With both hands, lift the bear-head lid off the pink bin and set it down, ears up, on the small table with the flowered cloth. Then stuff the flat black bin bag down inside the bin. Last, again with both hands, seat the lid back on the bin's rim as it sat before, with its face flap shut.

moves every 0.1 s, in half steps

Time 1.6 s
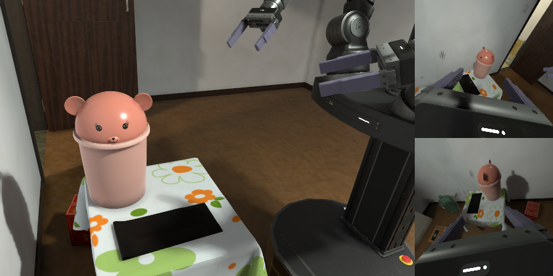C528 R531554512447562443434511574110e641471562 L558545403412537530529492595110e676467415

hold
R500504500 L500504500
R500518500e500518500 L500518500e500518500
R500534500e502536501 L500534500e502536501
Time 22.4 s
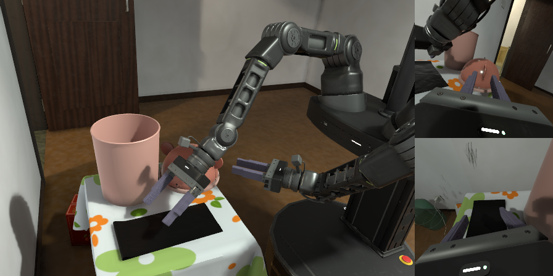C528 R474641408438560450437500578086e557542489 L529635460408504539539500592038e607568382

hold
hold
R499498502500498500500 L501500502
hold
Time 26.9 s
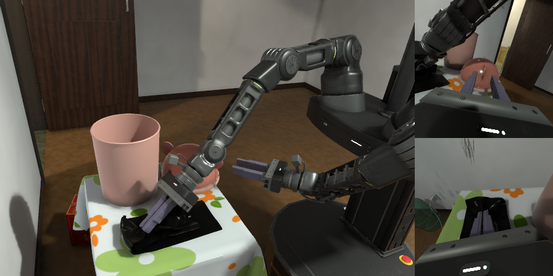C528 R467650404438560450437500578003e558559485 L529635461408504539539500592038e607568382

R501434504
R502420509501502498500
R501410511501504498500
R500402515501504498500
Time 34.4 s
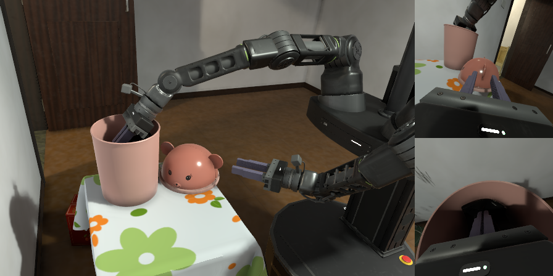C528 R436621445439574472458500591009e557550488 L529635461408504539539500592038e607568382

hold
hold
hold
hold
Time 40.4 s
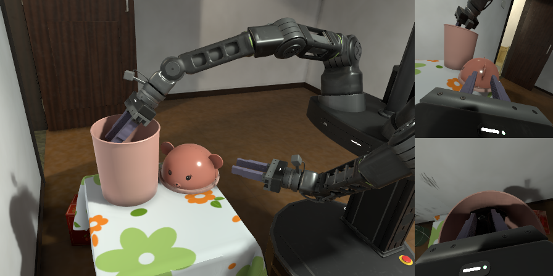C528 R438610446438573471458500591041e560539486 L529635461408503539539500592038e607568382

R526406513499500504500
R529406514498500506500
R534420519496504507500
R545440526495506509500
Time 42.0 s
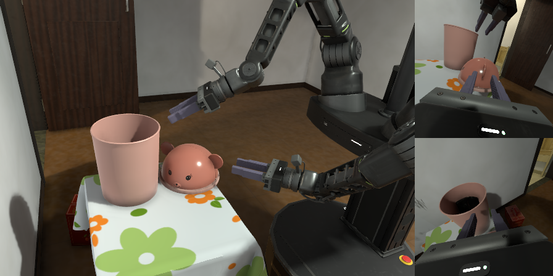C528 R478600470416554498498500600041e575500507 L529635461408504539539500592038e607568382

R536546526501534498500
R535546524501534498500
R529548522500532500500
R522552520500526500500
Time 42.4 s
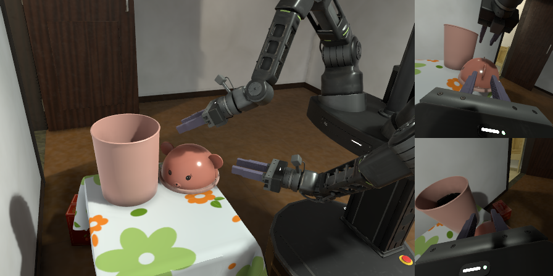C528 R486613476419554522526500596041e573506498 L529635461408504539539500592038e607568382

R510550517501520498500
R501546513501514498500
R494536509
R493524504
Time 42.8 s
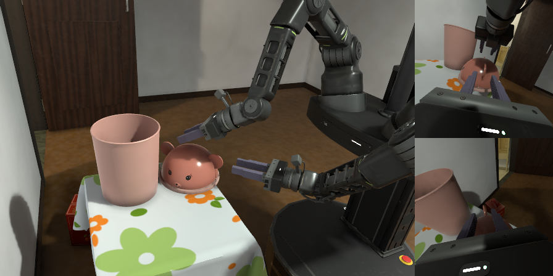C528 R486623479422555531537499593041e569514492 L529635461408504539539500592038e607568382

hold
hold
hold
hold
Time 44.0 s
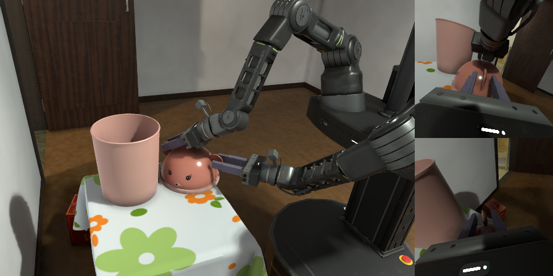C528 R472633485423554532539500592038e561525492 L514636468408503539539500592038e601571389

R495502503 L495498505
hold
hold
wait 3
L502498499
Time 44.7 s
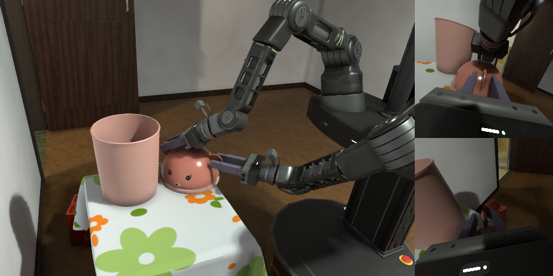C528 R472634485423554532538500592038e561526493 L513636468408503539539500592038e600571390

hold
hold
hold
R502498501500500500463 L500498500500500500462
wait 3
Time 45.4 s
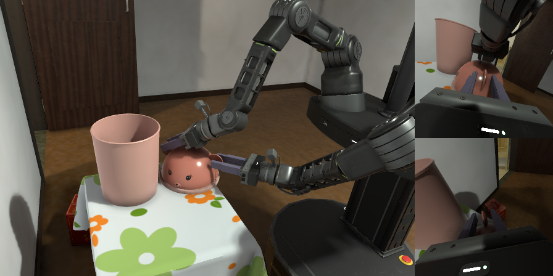C528 R472634485423554532538500592035e561526493 L513636468408504538539500592033e601571390

hold
hold
hold
hold
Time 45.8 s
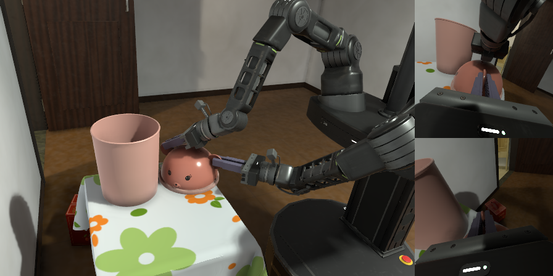C528 R472634485423554532538500592009e561526493 L513636468408504539539500592009e601571390

hold
hold
hold
hold
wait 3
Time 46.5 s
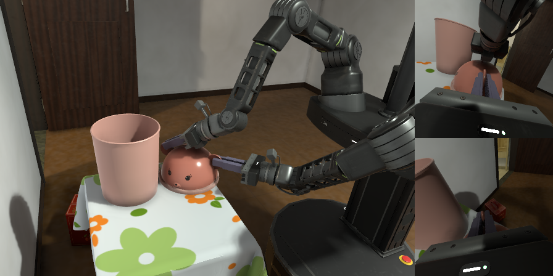C528 R472634485423554532539500592009e561526492 L513636468408504539539500592009e601571390

R502490501 L502490501
R502480501 L504480501
R503460503 L506462502
R507442504 L505442503e500456492
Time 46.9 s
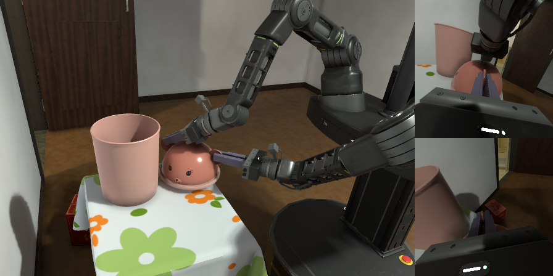C528 R473628485423555532538500592009e562522494 L514630468408504539539500592009e601568388

R509422506 L509424504
R511410507 L511412505
R513404507 L513404506
R513402506 L513402506
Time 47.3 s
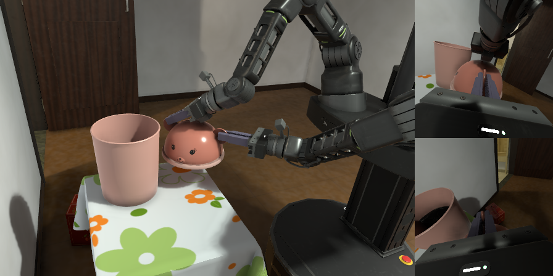C528 R475608486423555532538500592009e568509501 L516610469408504538538500592009e603553385

R513400507 L513402506e518422494
R513400507 L511402505
R511402507 L511402507
R506406502500498500500 L507406504501498502500
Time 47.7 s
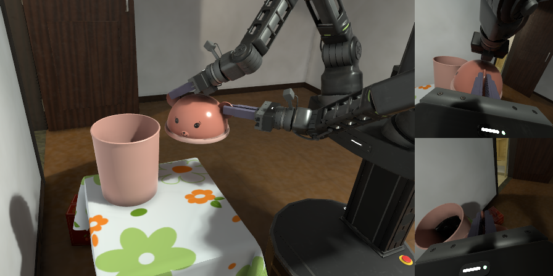C528 R477587487423555532538500593009e576497511 L519589470408505538538500592009e608535384

R492420492500494500500 L496420501501494502500
R476436483500490500500 L482436497501490502500
R455458467499484502500 L463456492501482502500e489474526
R438474454498478501500 L447474488501478502500e472492534
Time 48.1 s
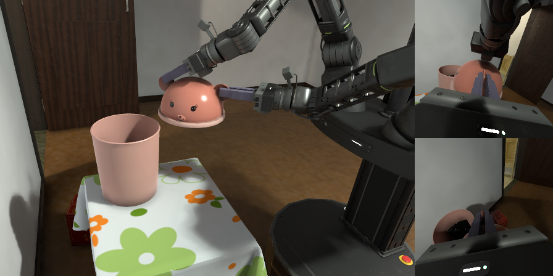C528 R470575482420555524529499596009e579494515 L513577469404504529529500596009e610525388

R426488445498474501500 L436484485501474502500
R423494440499470502500 L432490484501470502500
R421496438499470502500 L430494483501470502500
R423498438498470501500 L426494482501470502500
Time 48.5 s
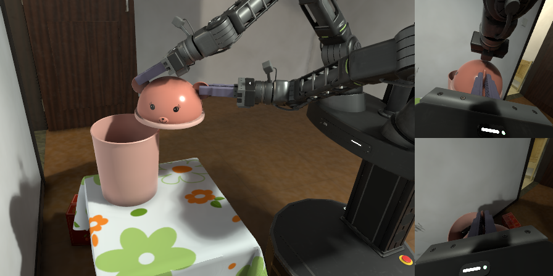C528 R452573469417555507508499600009e572501512 L497576466400504507507500600009e601528397

R424498436498470501500 L426494482499470502500
R426498437498470501500 L424494482501470502500
R428498435498470501500 L424494482501470502500
R432500436498470501500 L427494480501472502500
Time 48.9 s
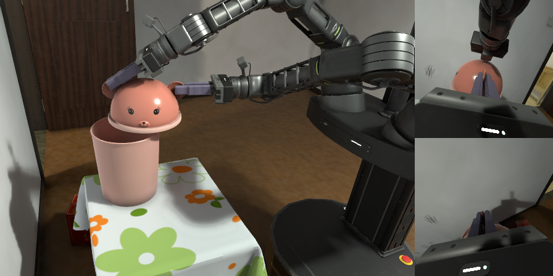C528 R436573455418555488485499599009e561513511 L479575462401504485485500599009e592534408

R440504445499474502500 L434500484501476502500
R452510456498480501500 L446508486501480502500
R468518471498486501500 L463514490499486502500
R481524485498492501500 L479518492501492502500
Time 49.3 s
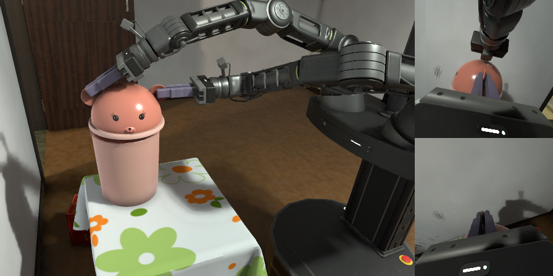C528 R426575447420555477473500596009e552529508 L469578460404504473473500596009e586542419

R494524492 L493520496
R499522496 L501518498
R502518499 L502512499
R502514501 L504508501
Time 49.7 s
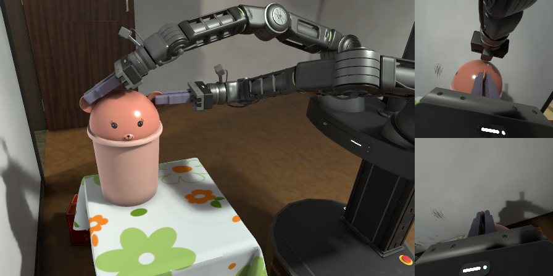C528 R425580446420555476471500596009e551533507 L468583459404504471471500596009e585545421

R502508501 L504504501
R502504501 L502500499499498502500
L502500499
hold
hold
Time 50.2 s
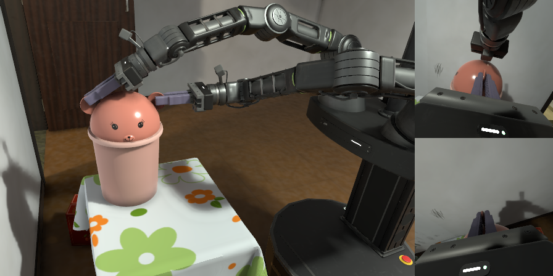C528 R425581446420555476471500596009e551533507 L468583459404504471471500596009e585546421

R502502499499500502535 L502500499500500500535
hold
hold
hold
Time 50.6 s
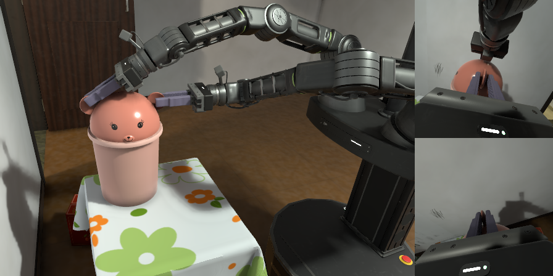C528 R425582446420555476471500596018e551533507 L468584459404504471471500596027e585546421

hold
hold
hold
hold
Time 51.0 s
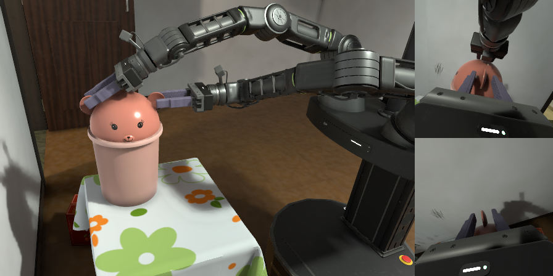C528 R425581446420555476471500596044e551533507 L468583459404504471471500596044e585546421

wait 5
R506498500
hold
hold
hold
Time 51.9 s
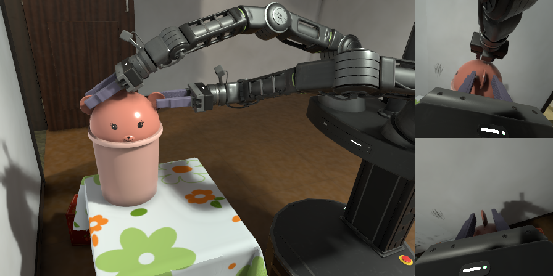C528 R425581446420555476471500596044e551533507 L468583459404504471471500596044e585546421

R510494503 L510498501
R519488505 L522498504
R531476506 L537496508
R543466511 L549492511500502500500e508478486
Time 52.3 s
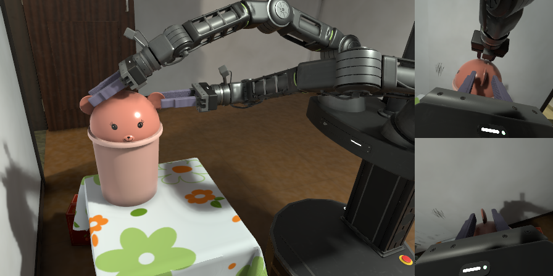C528 R429579447420554476471500596044e553526510 L472583460404504471471500596044e585545420

R556456515e536422522 L563488511500508500500e513468473
R563448519e543420524 L574486509499512502500
R560448516e541434525 L571484504499514502500
R552454516e535450524 L562484502500516500500
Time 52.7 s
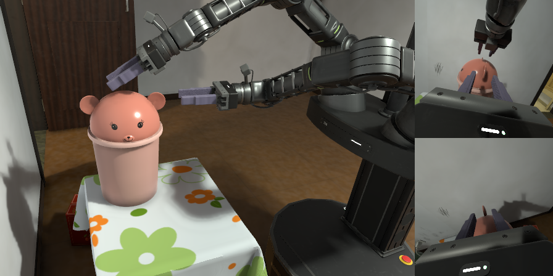C528 R441569451419554476471500596044e562509515 L487581462402503479479500598044e589537412

R538466512e526466517 L545486502500512500500
R525476507 L529490499500508500500
R512488501 L515494500
hold
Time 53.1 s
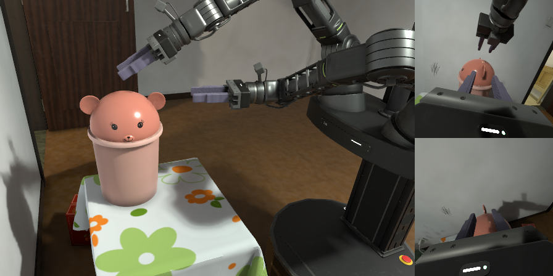C528 R447563452420554476471500596044e567503518 L494579462401504486486500599044e593533407

hold
R502498501
hold
hold
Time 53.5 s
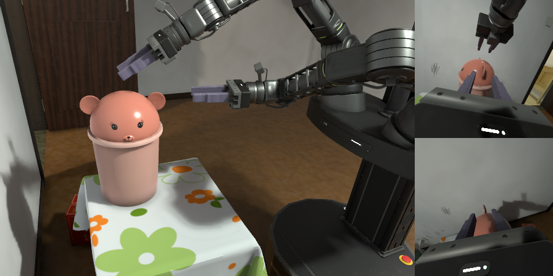C528 R446563452420555476471500596044e567504518 L494579462401504486486500599044e593533407

hold
hold
hold
hold
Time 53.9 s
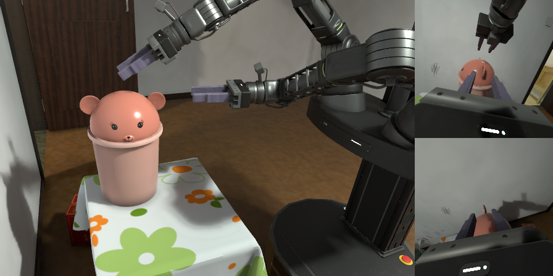C528 R446563452420555476471500596044e567504518 L494579462401504486486500599044e593533407

done
